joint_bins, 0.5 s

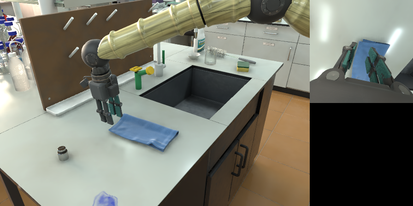R joints 116 11 -11 48 -1 -71 27, 962 -481 882, -9 -9 -99, -66 -74 13, 36. Torso joints 520. Camera 898 275 1328, -11 -87 -48, -99 13 -2

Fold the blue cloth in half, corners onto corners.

118 132 130 114 130 124 126 82 128
